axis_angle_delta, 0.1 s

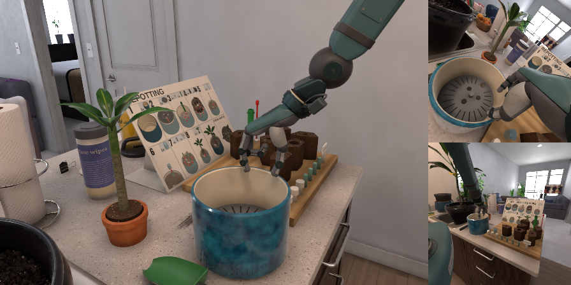R 380 394 1073, -9 12 -99, 80 60 0, 28, tips 15 17 124, 15 76 125, 6 43 74. Base. Camera -84 759 1358, 82 -45 -36, -49 -87 -3

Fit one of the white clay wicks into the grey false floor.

position: 0.9 -4.7 1.0; rotation: -0.07 -0.10 -0.99 4.0; gripper: 2.8; thumb: 0.0 0.0 0.0; index: 0.0 0.0 0.0; middle: -0.1 0.0 0.0
base: 0.0 0.0 0.0
